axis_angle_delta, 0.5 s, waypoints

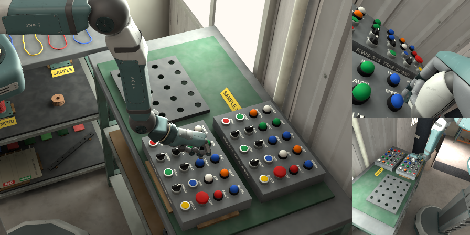R 525 -342 99, 23 -18 -95, 75 -59 30, 0, tips 21 44 80, 17 47 124, 6 44 74. Camera -113 -1072 1276, 41 56 -72, 82 -58 2

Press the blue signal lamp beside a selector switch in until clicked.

position: -0.3 0.1 -2.1; rotation: 0.07 1.00 0.03 0.1; thumb: 0.0 0.1 0.0; index: 0.0 0.0 0.0; middle: 0.0 0.0 0.1
